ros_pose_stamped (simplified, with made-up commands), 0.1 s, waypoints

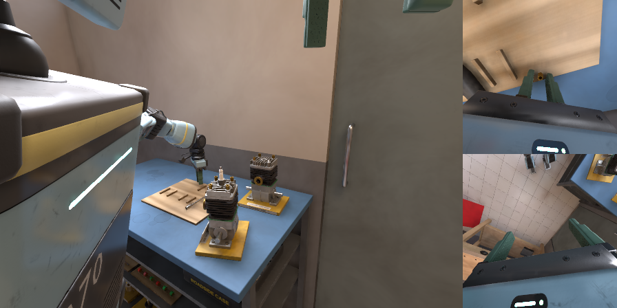R 358 -75 534, 0 0 -100, 0 100 0, 110. L 206 815 26, 0 0 -100, -26 96 0, 24. Base. Camera 236 -255 489, 12 95 -30, 99 -14 -4
right_pose: {position: {x: 0.3577, y: -0.0747, z: 0.5335}, orientation: {x: 0.000, y: -1.000, z: 0.000, w: 0.000}}
right_gripper: {position: 0.1100}
left_pose: {position: {x: 0.2059, y: 0.8153, z: 0.0262}, orientation: {x: 0.133, y: -0.991, z: -0.002, w: 0.002}}
left_gripper: {position: 0.0245}
base: {forward: 0.0000, left: 0.0000, turn_left: 0.000}

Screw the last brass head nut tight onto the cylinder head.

right_pose: {position: {x: 0.3578, y: -0.0747, z: 0.5334}, orientation: {x: 0.000, y: -1.000, z: -0.001, w: -0.001}}
left_pose: {position: {x: 0.2059, y: 0.8154, z: 0.0267}, orientation: {x: 0.133, y: -0.991, z: -0.002, w: 0.002}}
left_gripper: {position: 0.0005}
